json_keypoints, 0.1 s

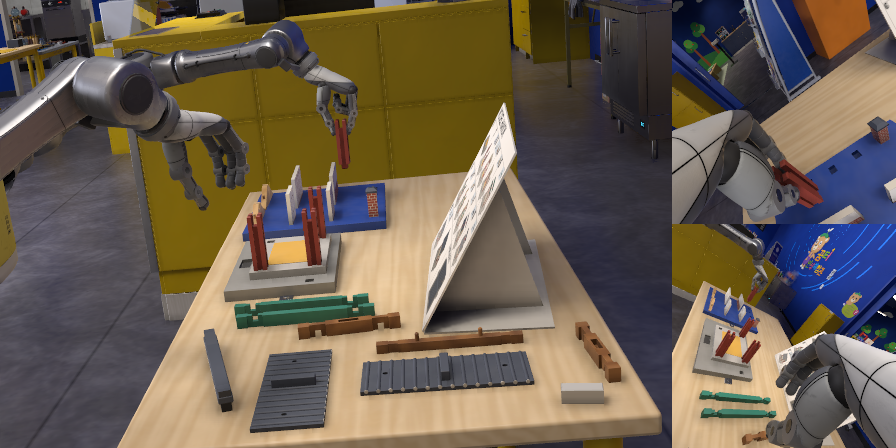R 556 -308 240, 16 23 -96, 55 79 28, 40, tips 14 23 134, 25 79 135, 6 79 136, -11 80 131. L 758 484 163, 0 0 -100, -100 6 0, 5, tips 16 -34 134, 18 -63 135, 7 -49 67, -11 -46 60. Base. Camera 724 -1599 536, 0 96 -27, 99 -3 -11
{"right": {"points": [537.0, -335.0, 355.2, 539.4, -331.5, 231.6, 572.3, -284.3, 248.0], "thumb": [14.0, 22.7, 134.0], "index": [24.7, 78.9, 135.1], "middle": [6.5, 78.6, 135.5], "ring": [-11.3, 79.6, 131.4]}, "left": {"points": [757.2, 484.3, 282.6, 744.9, 484.9, 162.6, 770.3, 483.5, 162.7], "thumb": [15.9, -34.3, 133.6], "index": [18.3, -62.9, 135.2], "middle": [7.2, -48.8, 67.4], "ring": [-11.2, -46.3, 59.9]}, "base": [0.0, 0.0, 0.000]}

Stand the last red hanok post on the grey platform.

{"right": {"points": [536.6, -335.3, 355.3, 539.3, -331.7, 231.7, 572.1, -284.7, 248.2], "thumb": [14.1, 23.1, 134.6], "index": [24.8, 79.1, 135.1], "middle": [6.5, 79.1, 135.6], "ring": [-11.3, 79.8, 131.4]}, "left": {"points": [735.1, 439.8, 303.7, 725.3, 440.2, 183.7, 745.3, 439.2, 183.8], "thumb": [19.9, -63.1, 121.7], "index": [22.5, -34.9, 121.7], "middle": [7.1, -48.2, 68.2], "ring": [-11.1, -45.5, 60.5]}, "base": [-0.2, -0.1, 0.000]}
